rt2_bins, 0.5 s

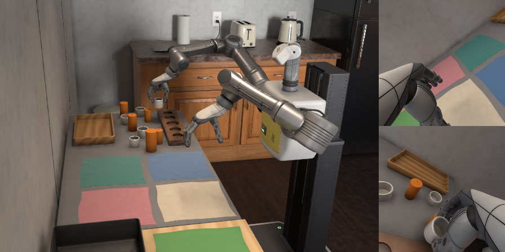R 542 -486 128, 0 0 -100, 96 -26 0, 41, tips 14 21 134, 25 78 136, 7 78 135, -11 46 60. L 492 259 223, 0 0 -100, -100 0 0, 104, tips 9 10 133, 25 -112 135, 7 -113 135, -11 -113 131. Base. Camera 862 1627 853, -21 -90 -38, -98 22 3

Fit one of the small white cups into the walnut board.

0 92 90 125 128 128 161 190 127 128 127 128 128 128 128 128 128 128 128 128 128 128 128 128 128 128 0 128 128 128 128 128 128 128 128 128 128 128 128 128 128 128
